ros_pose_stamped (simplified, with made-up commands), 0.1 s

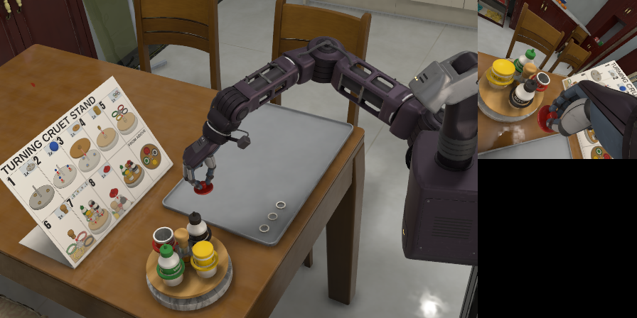R 573 -67 972, -1 0 -100, 83 56 -1, 8, tips 13 28 104, 20 49 105, 5 48 105, -8 36 47, -18 35 43. Base. Camera 196 894 1901, 22 -73 -65, -97 -21 -9
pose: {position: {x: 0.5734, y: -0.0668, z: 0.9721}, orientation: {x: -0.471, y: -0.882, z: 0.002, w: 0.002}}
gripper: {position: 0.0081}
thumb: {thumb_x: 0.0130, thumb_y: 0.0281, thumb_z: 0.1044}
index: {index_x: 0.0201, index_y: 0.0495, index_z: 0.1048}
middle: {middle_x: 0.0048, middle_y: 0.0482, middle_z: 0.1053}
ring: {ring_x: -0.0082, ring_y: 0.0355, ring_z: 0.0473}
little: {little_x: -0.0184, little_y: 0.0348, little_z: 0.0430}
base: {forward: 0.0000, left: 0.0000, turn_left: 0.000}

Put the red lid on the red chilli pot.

pose: {position: {x: 0.6060, y: -0.0176, z: 0.9844}, orientation: {x: -0.471, y: -0.882, z: 0.000, w: 0.000}}
gripper: {position: 0.0000}
thumb: {thumb_x: 0.0138, thumb_y: 0.0389, thumb_z: 0.1011}
index: {index_x: 0.0192, index_y: 0.0447, index_z: 0.1031}
middle: {middle_x: 0.0047, middle_y: 0.0425, middle_z: 0.1026}
ring: {ring_x: -0.0083, ring_y: 0.0353, ring_z: 0.0466}
little: {little_x: -0.0182, little_y: 0.0349, little_z: 0.0429}
base: {forward: -0.0001, left: 0.0000, turn_left: 0.000}
